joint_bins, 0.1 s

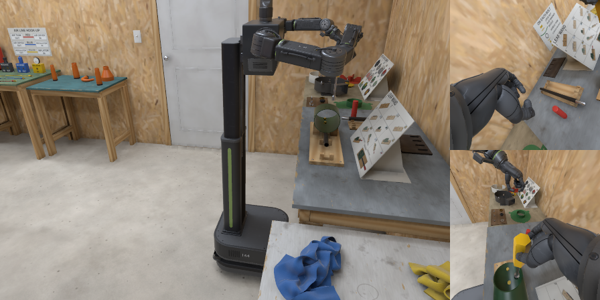R joints 79 27 -71 107 94 -63 34, 413 77 1265, -45 26 -86, 58 81 -6, 12, tips 12 24 104, 12 60 105, 5 38 53, -9 36 47, -18 35 43. L joints 78 96 -75 118 101 -44 -12, 460 362 1251, 18 -11 -98, -85 49 -21, 8, tips 15 -25 90, 15 -54 92, 5 -36 62, -8 -34 55, -18 -33 50. Torso joints 924. Base. Camera 270 -1672 1595, -23 87 -43, 97 24 -3

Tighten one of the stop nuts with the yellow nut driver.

121 123 124 130 116 135 131 0 128 128 128 128 128 128 128 128 128 128 128 128 128 128 128 128 128 128 128 128 128 128 24 128 128 128 128 128 128 128 128 128 128 128 128 128 128 128 128 128 128 128
